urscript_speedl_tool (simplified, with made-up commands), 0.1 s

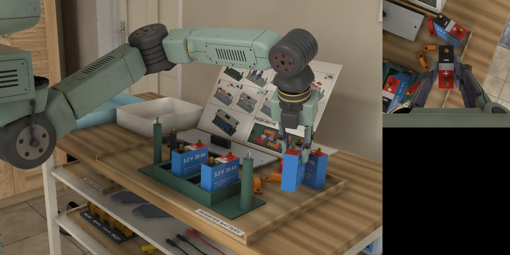R 235 339 901, 19 90 38, 90 0 -44, 32. Base. Camera 471, 1 31 95, 100 -2 0

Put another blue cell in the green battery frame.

speedl(in_tool([0.060, -0.091, -0.186, -0.06, -0.03, 0.15]), a=5)
rq_move(213)
set_base([0.000, 0.000, 0.00])
